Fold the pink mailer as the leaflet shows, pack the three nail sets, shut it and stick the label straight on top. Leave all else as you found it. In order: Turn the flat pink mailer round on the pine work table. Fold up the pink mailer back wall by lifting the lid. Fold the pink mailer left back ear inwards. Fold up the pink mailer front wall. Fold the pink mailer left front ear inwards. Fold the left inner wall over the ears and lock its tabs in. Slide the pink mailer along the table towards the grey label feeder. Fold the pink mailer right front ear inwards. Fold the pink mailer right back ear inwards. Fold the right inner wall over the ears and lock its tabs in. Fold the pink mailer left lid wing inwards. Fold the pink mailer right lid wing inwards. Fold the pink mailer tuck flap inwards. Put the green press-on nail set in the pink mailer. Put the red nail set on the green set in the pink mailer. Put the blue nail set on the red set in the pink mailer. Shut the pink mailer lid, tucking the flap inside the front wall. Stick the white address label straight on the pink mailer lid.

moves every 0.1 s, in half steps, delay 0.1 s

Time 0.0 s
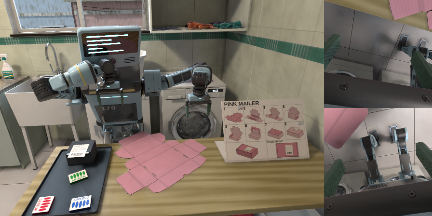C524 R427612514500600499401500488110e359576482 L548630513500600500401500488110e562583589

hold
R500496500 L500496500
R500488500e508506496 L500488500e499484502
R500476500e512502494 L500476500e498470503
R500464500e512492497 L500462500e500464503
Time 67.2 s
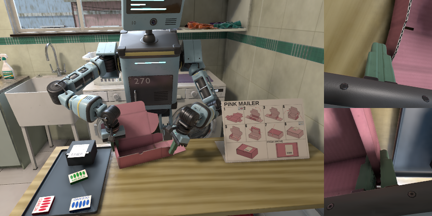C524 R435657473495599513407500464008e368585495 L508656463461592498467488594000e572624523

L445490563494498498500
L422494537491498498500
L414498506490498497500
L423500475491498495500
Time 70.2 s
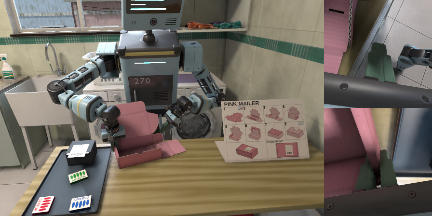C524 R435657472495599513407500464008e368584495 L492656512435572477467500594000e588630572

L463498460498500506500
L497498459
L537498463
L561498462504502498500
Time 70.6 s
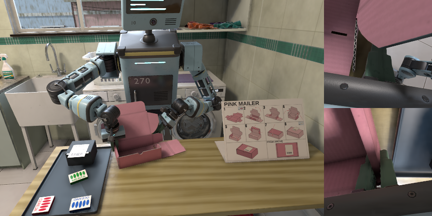C524 R435657472495599513407500464008e368584495 L487656504432570476467500594000e581634566

L557498448509504495500
L535498431519506489500e501490419
L501498422530510485500e459502381
L473496422539512480500e430500357
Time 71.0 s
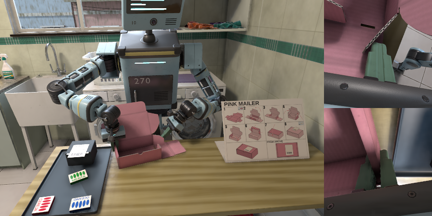C524 R435657472495599513406500465008e368584495 L497655492435575486470492595000e587630556

L447496438543514478500
L433498459542514480500
L429500490534512483500
L433502513524508489500
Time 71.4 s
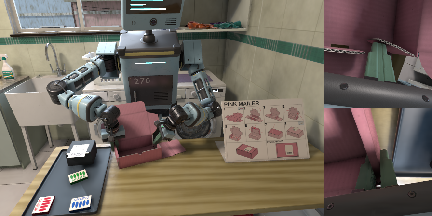C524 R435657472495599513407500464008e368584495 L485654480447583516476467591000e569628527

L448504527515504494500
L464504530507502498500
L482502519
L493498505498500499500
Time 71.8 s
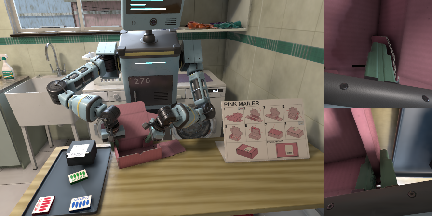C524 R435657472495599513407500464008e368584495 L475655486451583526477459589000e558628521

L509488492488494496500
L521474483479486494500
L538462481482472491500
L551454484492462488500
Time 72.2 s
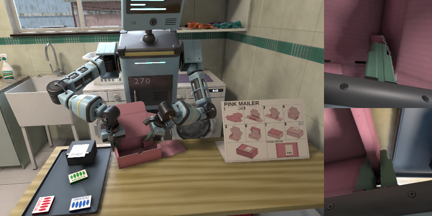C524 R435657472495599513407500464008e368584495 L478651484453587514470469590000e560628521

L559454493507452491500
L564458500522444495500
L565472505527440498500e546492516
L562486509525440497500e551492523
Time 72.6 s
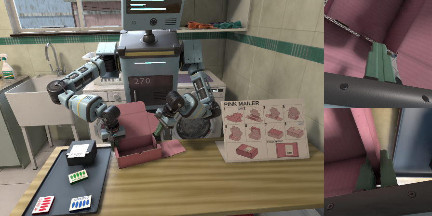C524 R435657472495599513407500464008e368584495 L491641483456589504437466570000e567628524

L561500510525440497500e543502536
L560508512524438499500
L561512513522436497500e545502546
L561512513522438497500e553490542
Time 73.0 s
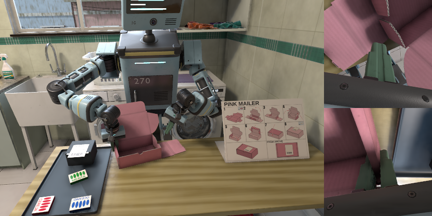C524 R435657472495599513407500464008e368584495 L504641485456590499413458528000e577628531

L563512511522440497500e546492544
L563514514520442498500
L568526518517452498500
L569536519513466500500
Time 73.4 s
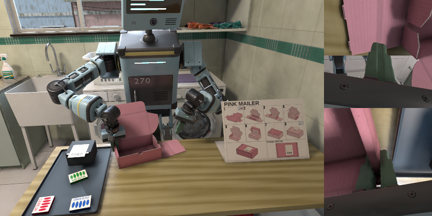C524 R435657472495599513407500464008e368584495 L518644488460591494410459482000e586626542

L562542519508482499500
L550540517
L528524510500498500500
hold
